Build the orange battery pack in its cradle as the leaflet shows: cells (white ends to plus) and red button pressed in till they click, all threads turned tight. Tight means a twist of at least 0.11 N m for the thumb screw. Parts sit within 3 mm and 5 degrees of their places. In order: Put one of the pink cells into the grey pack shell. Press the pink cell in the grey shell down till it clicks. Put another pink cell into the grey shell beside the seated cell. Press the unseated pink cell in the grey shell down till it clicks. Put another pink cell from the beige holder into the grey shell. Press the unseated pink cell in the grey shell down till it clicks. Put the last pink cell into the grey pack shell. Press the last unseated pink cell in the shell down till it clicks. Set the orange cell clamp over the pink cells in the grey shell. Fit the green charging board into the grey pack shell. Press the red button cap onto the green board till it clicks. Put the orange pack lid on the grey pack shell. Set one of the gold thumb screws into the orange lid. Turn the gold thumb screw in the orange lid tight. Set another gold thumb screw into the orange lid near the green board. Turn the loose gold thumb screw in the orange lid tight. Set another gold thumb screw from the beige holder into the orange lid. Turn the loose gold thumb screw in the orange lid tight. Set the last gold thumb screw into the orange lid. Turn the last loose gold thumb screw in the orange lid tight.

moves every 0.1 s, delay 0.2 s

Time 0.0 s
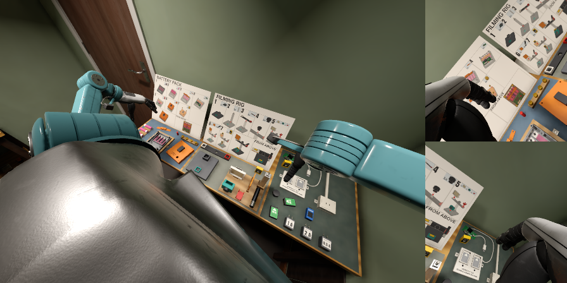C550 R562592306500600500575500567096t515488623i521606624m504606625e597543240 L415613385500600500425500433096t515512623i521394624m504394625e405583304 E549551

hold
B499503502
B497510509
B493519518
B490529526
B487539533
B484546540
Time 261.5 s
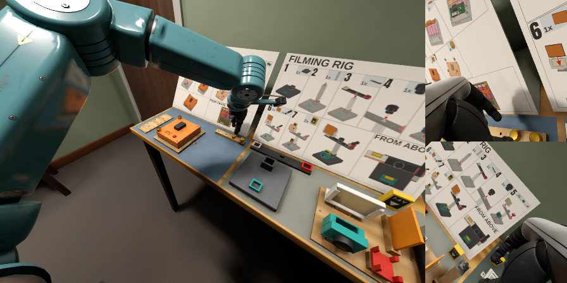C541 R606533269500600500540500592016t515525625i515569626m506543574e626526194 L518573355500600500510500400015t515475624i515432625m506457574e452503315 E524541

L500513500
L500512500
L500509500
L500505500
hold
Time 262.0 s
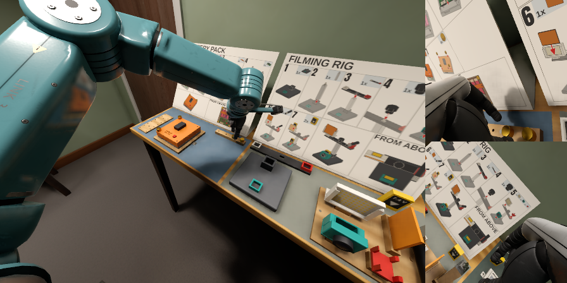C541 R606533269500600500540500592016t515525625i515569626m506543574e626526194 L518579355500600500510500400015t515475624i515432625m506457574e453505316 E524541

hold
Lt500497500i500504500
Lt500495500i500505500
Li500505500
Lt500496500i500506500
Lt500496500i500506500
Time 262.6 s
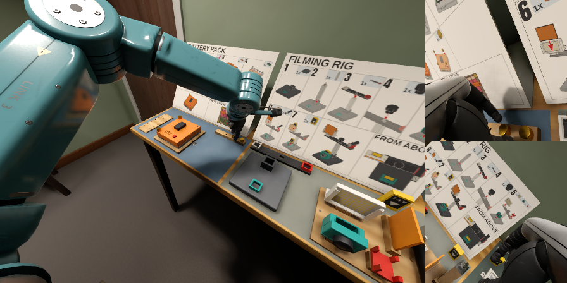C541 R606533269500600500540500592016t515525625i515569626m506543574e626526194 L518580355500600500510500400012t515473624i515434626m506457574e453506316 E524541

Lt500496500i501506500
Lt500496500i501506500
Lt500498499i501503499
Lt500494498i501507497m500500499
Lt501490497i502510496m501500497
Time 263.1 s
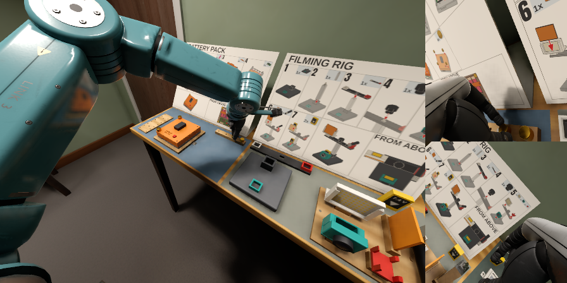C541 R606533269500600500540500592016t515525625i515569626m506543574e626526194 L518580355500600500510500400004t515468625i516440626m506457574e453506316 E524541

Lt501489497
Lm500500497
Lm500500497
Lm500500497
Lm500500497
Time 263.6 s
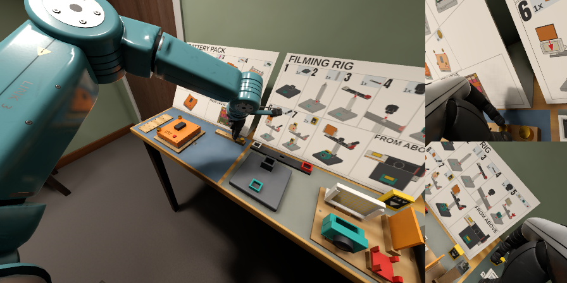C541 R606533269500600500540500592016t515525625i515569626m506543574e626526194 L518580355500600500510500400003t515468624i517442625m507457571e453506316 E524541

hold
L500494500t502489497m500500497
L500484500
L497473499500494499500
L492464498500484499500m500499497e502481489
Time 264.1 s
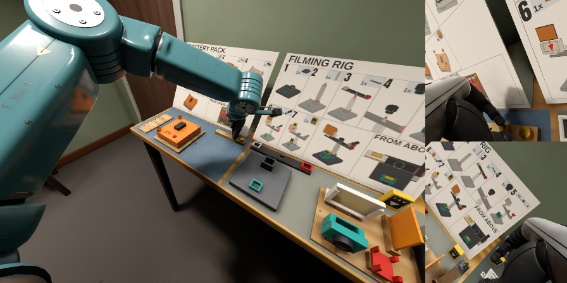C541 R606533269500600500540500592016t515525625i515569626m506543574e626526194 L518579355500600500510500400003t515467624i517442625m506456567e453506316 E524541

L479466495500475500500e499481489
L463473490500468501500e488492497
L449485487499466501500e478497501
L442495487499466500500e472493498
L440499486500467500500e469492496
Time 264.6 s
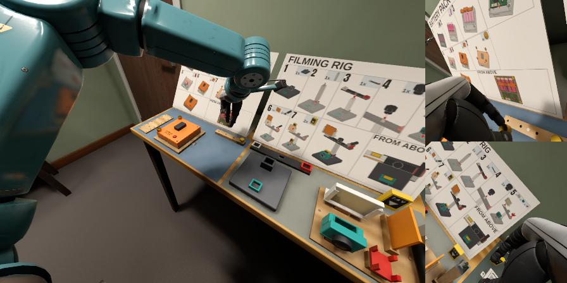C541 R606533269500600500540500592016t515525625i515569626m506543574e626526194 L509564353500600500541500409004t516467624i517442625m506455563e450499313 E524541

L439501485500468501500
L442506486499468501500
L447512487499467501500
L461517490499471501500
L478519495499480501500
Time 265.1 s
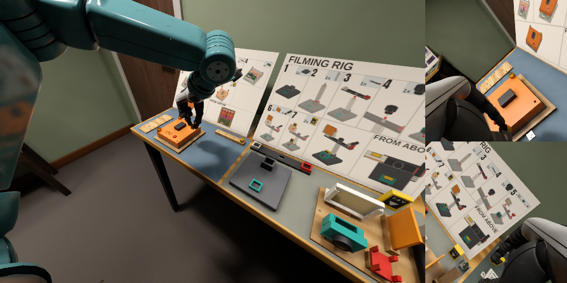C541 R606533269500600500540500592016t515525625i515569626m506543574e626526194 L482563346501600501582499442004t516467624i517442625m506455563e433497312 E524541

L491516498499489501500
hold
L500502500500499501500
Lt503489497i500509497
L500500500
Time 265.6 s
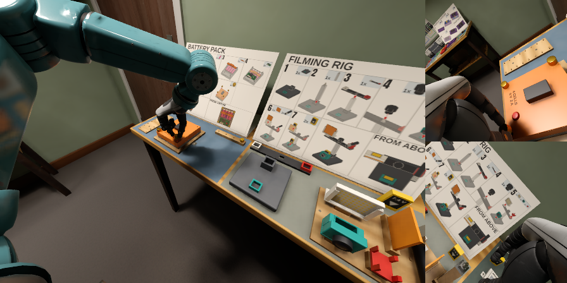C541 R606533269500600500540500592016t515525625i515569626m506543574e626526194 L468570343500600500597499476004t516467624i517442625m506455563e429501313 E524541

hold
L500501499498500500500
L500503500497500500500
L500504500
L500504500
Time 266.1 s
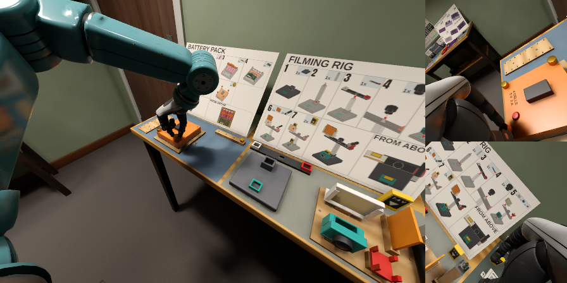C541 R606533269500600500540500592016t515525625i515569626m506543574e626526194 L468571343500600499597500476003t517467624i516442625m507455563e429501314 E524541

L500504500
L500504500
L500504500t500490497
L500504500
L500503500
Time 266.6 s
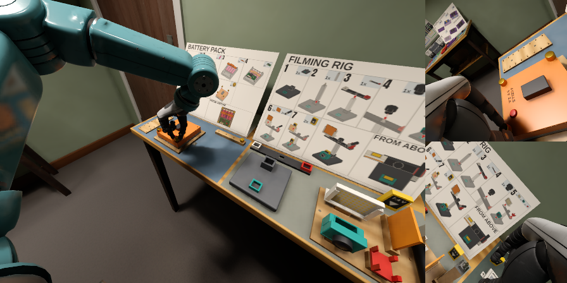C541 R606533269500600500540500592016t515525625i515569626m506543574e626526194 L468573343500600497597500476003t517467624i516442625m507455563e429502314 E524541

hold
hold
L500501500500524499500t500489496i502511496
L500501501500549499500t500488496i502512496
L500501501500560500500i502513496e454516495
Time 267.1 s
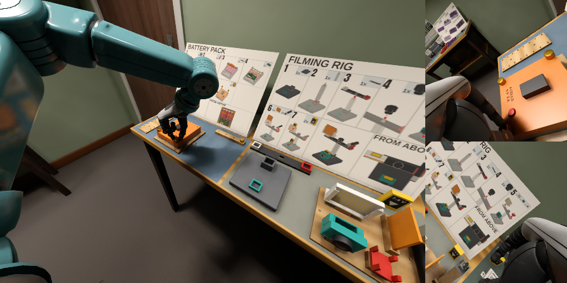C541 R606533269500600500540500592016t515525625i515569626m506543574e626526194 L468574343500600497596500473003t517467624i516441625m507455563e429503315 E524541

L501501500500560500500e446530495
L501501500500560499500e441536489
L501501500500561499500e441539482
L501501499501561499500
L500501499501560499500
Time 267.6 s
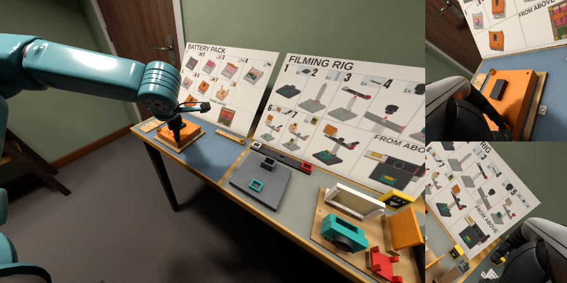C541 R606533269500600500540500592016t515525625i515569626m506543574e626526194 L468573343498600498534499406003t517467624i516441626m507455563e406512311 E524541

L500501499500556499500
L500501499500553499500
L500501499500551499500
L500501500499549499500
L500501500499548500500
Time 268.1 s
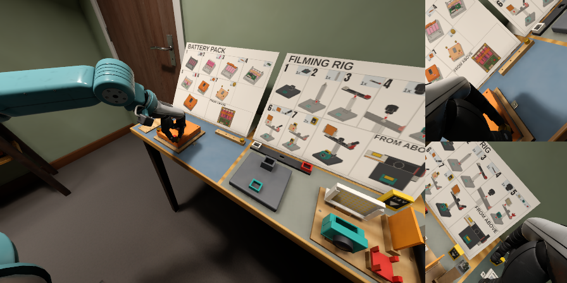C541 R606533269500600500540500592016t515525625i515569626m506543574e626526194 L469573343498600501430499429003t516466624i516441626m507455563e385528299 E524541

L500501499499549500500
L500501499499551499500
L500501499499554500500e527492524
L500501499499557500500
L500501499499559500500
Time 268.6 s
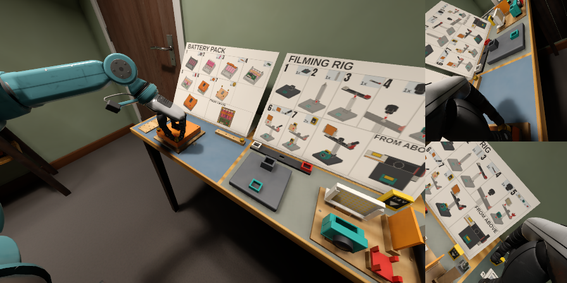C541 R606533269500600500540500592016t515525625i515569626m506543574e626526194 L468573343500600502401500510003t516466624i516441626m507455563e388530302 E524541

L500501500499560501500e548497530
L500501499499561501500
L500501499499560501500t500490497i502512496e549496521
L500501499499542501500t500495499i501505499
Lt500499500i500499500
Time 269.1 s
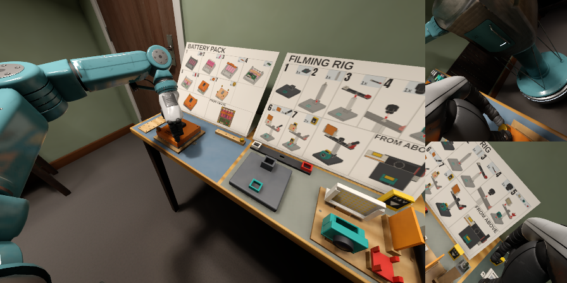C541 R606533268500600500540500592016t515525625i515569626m506543574e626526194 L468573342501600500462500592003t516467624i516442626m507455563e410527317 E524541

L500500500500498501500t500500499i500498500
L500499500501488501500t500501500i500497500
L500499500501472501500t500501500i500497500e479499492
L500499500500455500500t500503500i499496500
L500499500500445500500t500503500e456501479
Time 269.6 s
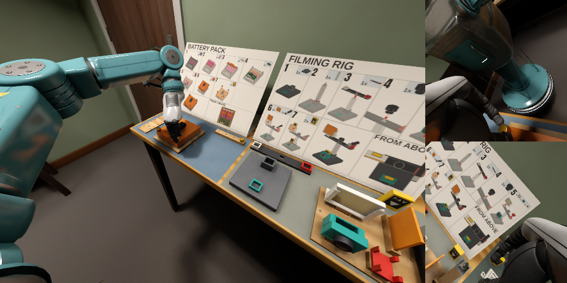C541 R606533269500600500540500592016t515525625i515569626m506543574e626526194 L469573342500600500475500597007t516469624i516439626m507455563e417526320 E524541

L500499501500441500500i499497500m500500501
L500499501500441499500t499500500i500498500m500502504
L500499500500441499500m500501507e459505470
L500500500500444499500m500500505
L500499500500448499500m500500503
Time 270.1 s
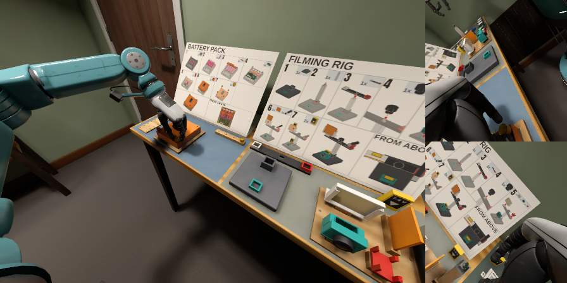C541 R606533269500600500540500592016t515525625i515569626m506543574e626526194 L468573343499600500405499532011t516472624i515435626m507457565e396528309 E524541

L500500501500450499500m500500502
L500499501501451499500m500500502
L501499500501451499500m500500502e496497493
L500499500500450499500t500501500m500500502
L500500501500449499500m500500502
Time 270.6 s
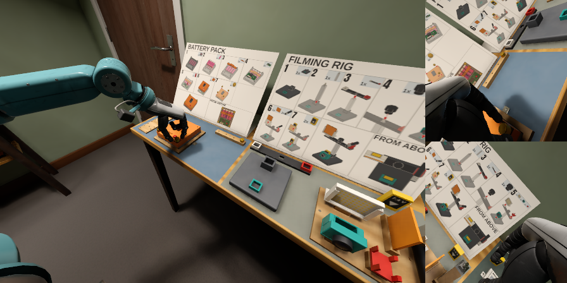C541 R606533269500600500540500592016t515525625i515569626m506543574e626526194 L468573343499600500418499443011t515471624i515434626m507457570e384530298 E524541

L500500501500447500500m500500502
L500500500500444500500m500500502
L500500500501442500500
L500500501501441501500e553473528
L500500501500441501500
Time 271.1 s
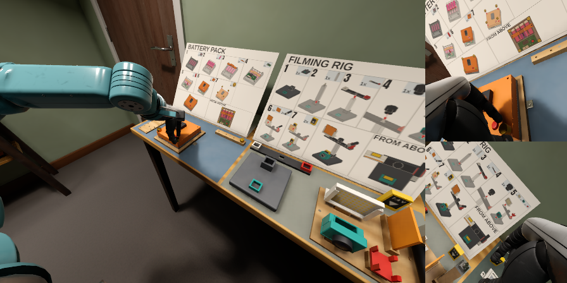C541 R606533269501600500540500592016t515525625i515569626m506543574e626526194 L468573343501600499499499400011t515472624i515434626m507457573e393523305 E524541

L500500500499441501500e554473516
L500501499499441501500e551474510
L500501499500441501500i500502499e547477505
L500502499500457501500t500495500i500507499
L500501500500480500500i500506500
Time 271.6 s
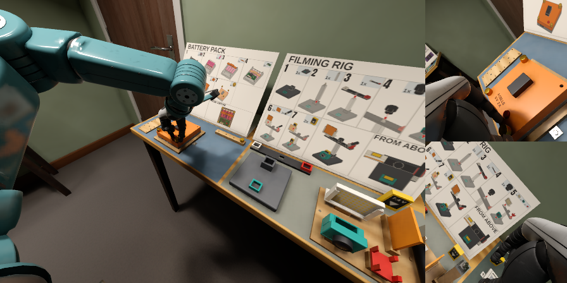C541 R606533269501600500540500592016t515525625i515569626m506543574e626526194 L468573343501600500581499442011t515472624i515434626m507457574e419510316 E524541

L499500500500496500500
Lt500499500i501504500
L500500500t500501500i501506500
Lt500498499i500502499
Lt501493498i501506498m500499499
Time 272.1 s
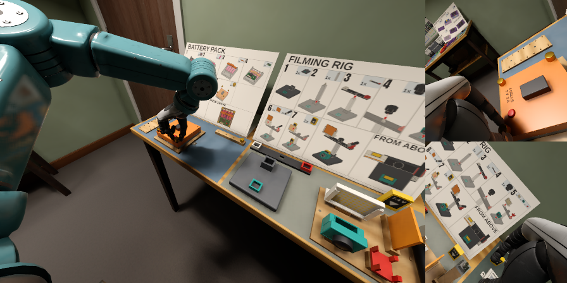C541 R606533269500600500540500592016t515525625i515569626m506543574e626526194 L468574343500600500597500477005t515469625i516441626m507457574e427508317 E524541

L501500500500506500500t501487497i502510496m500500497
L501500500500527500500t501486496i502513495e486497495
L500500500500548500500m500500497
L500500500500558500500m500500497e458502487
L501500500499560500500m500500497e449514486
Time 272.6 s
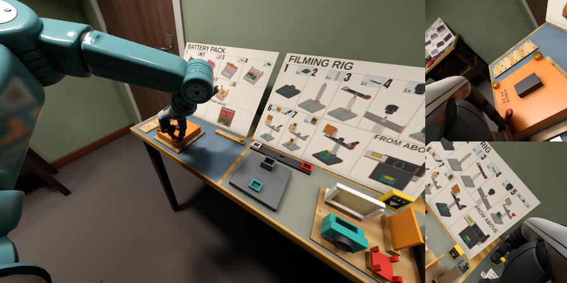C541 R606533269500600500540500592016t515525625i515569626m506543574e626526194 L468574343500600500588500453003t516467624i516442625m507457571e424507316 E524541

L501500500499560500500m500500497e443528484
L501501500500560499500e441540480
L500500499500559499500m500500497
L500500499500557500500
L500500500500554500500m500500497
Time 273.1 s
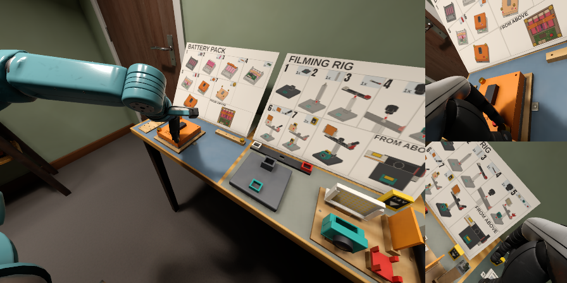C541 R606533269500600500540500592016t515525625i515569626m506543574e626526194 L469574343500600499500499400003t516467624i516441625m507456567e399518308 E524541

L500500500500550499500
L500500499500548499500
L500500499500548499500i502514495m500499498
L500501500500549500500e505499506
L500500500500549500500
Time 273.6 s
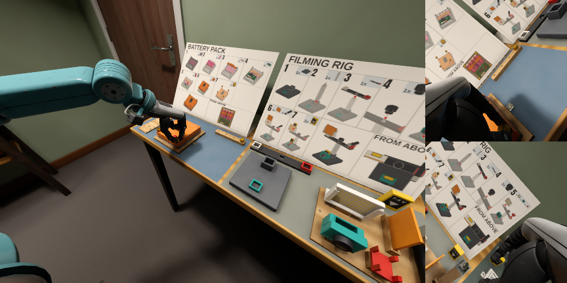C541 R606533269500600500540500592016t515525625i515569626m506543574e626526194 L469574343500600500419500441003t515467624i516441625m507456564e384530298 E524541

L500500499500550500500
L500501499500553500500
L500501499500557500500
L500500499500560500500
L500500499500561500500e547496529
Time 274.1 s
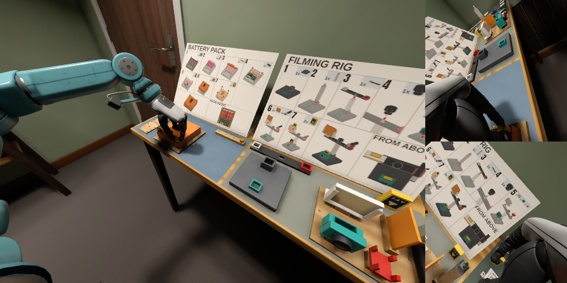C541 R606534269500600500540500592016t515525625i515569626m506543574e626527194 L469574343500600500404500528003t516467624i516442625m507455563e391529305 E524541

L500501499500560500500e549493525
L500500499501560500500i502513496
L500500500501544501500t500494498i501506498e535493512
Lt500499500i500499500
L499500500501499501500t499501500i500498500
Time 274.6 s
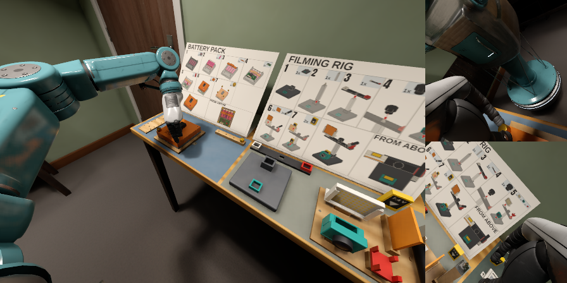C541 R606533269500600500540500592016t515525625i515569626m506543574e626526194 L469574342501600500470501595004t516467624i516442625m507455562e414527319 E524541

L499499500500489501500t499501500i500498500
L500498500500475500500t500502500i500498500
L501498500501457500500t500503500i499497500
L499498500500445500500e455500479
L499499501500442500500i500497500m500500502
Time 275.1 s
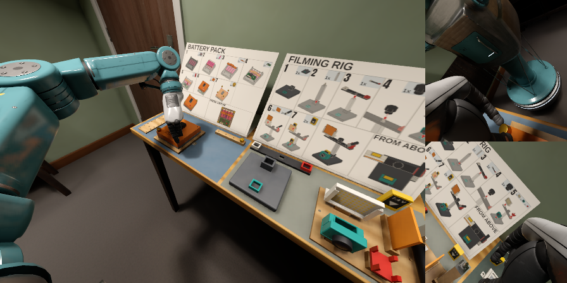C541 R606533269500600500540500592016t515525625i515569626m506543574e626526194 L469574343500600500462500592008t516470624i516439625m507455562e415527319 E524541

L500500501500441500500t499500500i500497500m500501507
L500500501500441499500i500498500m500501505
L500499500500444499500m500502505e464505471
L500499500501448499500m499500506
L501499500501450499500
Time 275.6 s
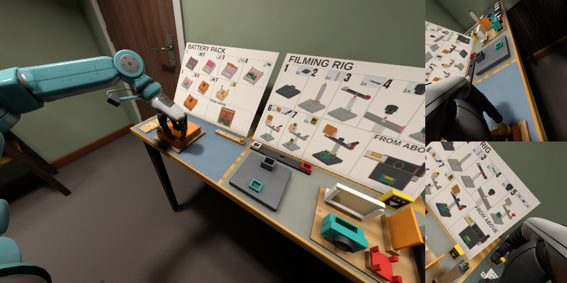C541 R606533269500600500540500592016t515525625i515569626m506543574e626526194 L469573343499600499401499513011t515472624i515435626m507457568e393528306 E524541

L500500500500451499500
L500500500500451499500m500499502
L500500500500451500500m500500501
L500499501500450500500
L500499501500447500500
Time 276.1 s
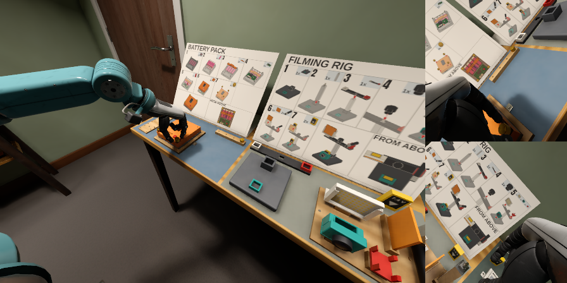C541 R606534269500600500540500592016t515525625i515569626m506543574e626526194 L469574343499600499428499430011t515472624i515435626m506456574e384530298 E524541

L500500501501444500500e533477525
L500500501501442500500
L500500501500441500500e552469526
L500500500500441501500
L499499500500441502500e554479519
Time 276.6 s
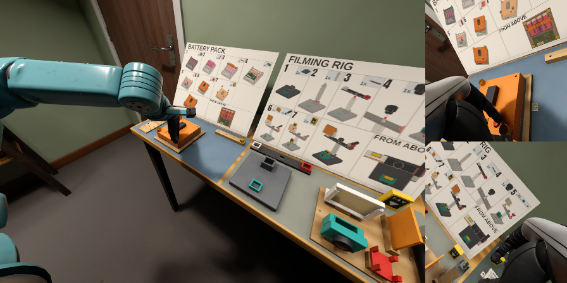C541 R606533269501600500540500592016t515525625i515569626m506543574e626526194 L468573343501600500508500400011t515472624i515435626m506457574e397521308 E524541

L500501499499441501500e552478512
L500503499499441501500e547478506
L500502499500454501500t500495500i500505500e534484502
hold
L500500499500495500500i500506500
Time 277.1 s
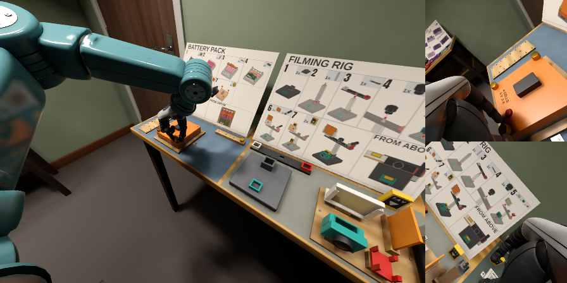C541 R606533269501600500540500592016t515525625i515569626m506543574e626526194 L468574343500600500594500467011t515472624i515435626m506457574e423509316 E524541

L500500500t501500500i500506500
Lt500501500i501506500
Lt501496499i501504499
Lt501490497i502508496m500500498
L501501500500504500500t501485496i502512495m500500497
L500500501500524500500t501486496m500500497
